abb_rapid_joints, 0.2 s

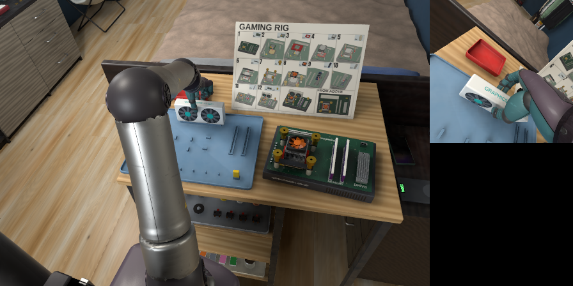R joints -27 30 -10 89 -6 26 18, 626 189 85, 0 0 -100, 99 11 0, 38, tips 15 20 125, 24 73 126, 6 74 125, -10 40 66, -22 39 59. Torso joints 561. Base. Camera -109 -193 774, 62 28 -73, 33 -94 -8
MoveAbsJ [-26.9,30.0,-10.2,88.8,-6.3,25.6,18.1], vmax, fine, tool0;
g_MoveTo 38.1;
Set_thumb [14.7,20.2,124.8];
Set_index [23.6,73.1,125.7];
Set_middle [6.5,73.6,125.5];
Set_ring [-9.9,40.3,65.6];
Set_little [-21.6,38.9,59.4];
Set_torso [560.6];
Set_base [0.0,0.0,0.0];

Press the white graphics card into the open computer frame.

g_MoveTo 16.7;
Set_thumb [14.7,27.9,124.8];
Set_index [23.6,65.7,125.7];
Set_middle [6.5,67.4,125.5];
Set_ring [-10.2,40.4,65.5];
Set_little [-21.5,38.9,59.7];
Set_base [0.1,0.1,0.0];
